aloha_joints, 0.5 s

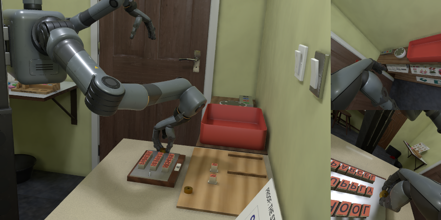R joints 5 62 -14 103 98 -91 -94, 410 -344 42, 1 -1 -100, -40 92 -1, 17, tips 17 30 123, 25 65 124, 6 64 124, -13 42 57. L joints 67 60 -37 116 62 -98 60, 588 148 414, 0 0 -100, -100 0 0, 96, tips 17 13 122, 29 -106 123, 6 -107 125, -18 -107 121. Torso joints 669. Camera -250 -1318 506, 54 80 -26, 83 -55 5
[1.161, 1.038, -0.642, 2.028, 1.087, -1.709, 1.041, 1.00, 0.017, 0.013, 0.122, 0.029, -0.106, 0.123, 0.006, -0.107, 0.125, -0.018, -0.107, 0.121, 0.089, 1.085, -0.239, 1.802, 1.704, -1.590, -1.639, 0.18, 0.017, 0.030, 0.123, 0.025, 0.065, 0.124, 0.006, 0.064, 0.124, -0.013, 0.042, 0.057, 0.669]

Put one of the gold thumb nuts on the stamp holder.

[1.161, 1.037, -0.643, 2.025, 1.087, -1.708, 1.039, 1.00, 0.017, 0.013, 0.122, 0.029, -0.106, 0.123, 0.006, -0.107, 0.125, -0.018, -0.107, 0.121, -0.243, 1.088, -0.029, 2.010, 1.564, -1.153, -1.017, 0.03, 0.017, 0.043, 0.119, 0.025, 0.059, 0.122, 0.006, 0.057, 0.121, -0.013, 0.043, 0.056, 0.669]
